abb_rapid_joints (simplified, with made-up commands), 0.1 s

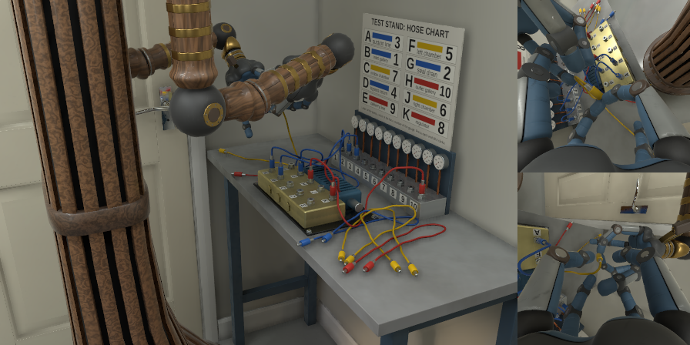R joints 7 -5 -27 109 54 -94 -31, 410 139 1107, -21 80 -56, 59 56 59, 52, tips 0 -36 179, 36 0 179, 0 36 179, -36 0 179. L joints -6 -22 24 120 54 -97 6, 398 191 1051, 17 -69 -71, -97 -25 0, 0, tips 0 9 163, 115 0 178, 0 -9 162, -115 0 178. Torso joints 678. Camera -202 -1204 1485, 35 86 -38, 92 -39 -3
T_ROB_R: MoveAbsJ [7.3,-5.3,-26.7,108.7,53.7,-94.1,-31.2], v10, fine, tool0;
T_ROB_R: g_MoveTo 51.9;
T_ROB_R: Set_thumb [0.0,-35.9,178.9];
T_ROB_R: Set_index [35.9,-0.3,178.9];
T_ROB_R: Set_middle [-0.5,35.6,178.9];
T_ROB_R: Set_ring [-35.7,0.2,178.9];
T_ROB_L: MoveAbsJ [-6.2,-22.2,23.9,119.6,54.5,-96.7,6.3], v10, fine, tool0;
T_ROB_L: g_MoveTo 0.0;
T_ROB_L: Set_thumb [0.0,9.2,162.6];
T_ROB_L: Set_index [114.6,-0.1,177.8];
T_ROB_L: Set_middle [-0.4,-9.5,162.2];
T_ROB_L: Set_ring [-114.6,0.1,177.7];
Set_torso [677.9];

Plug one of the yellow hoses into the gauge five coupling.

T_ROB_R: MoveAbsJ [7.0,-5.3,-26.9,108.0,53.6,-93.4,-31.3], v30, fine, tool0;
T_ROB_R: g_MoveTo 48.9;
T_ROB_R: Set_thumb [0.0,-32.9,178.9];
T_ROB_R: Set_index [32.9,-0.3,178.9];
T_ROB_R: Set_middle [-0.5,32.6,178.9];
T_ROB_R: Set_ring [-32.9,0.2,178.9];
T_ROB_L: Set_thumb [0.0,1.0,155.6];
T_ROB_L: Set_index [114.0,-0.1,178.2];
T_ROB_L: Set_middle [-0.4,3.5,151.3];
T_ROB_L: Set_ring [-113.9,0.1,178.1];
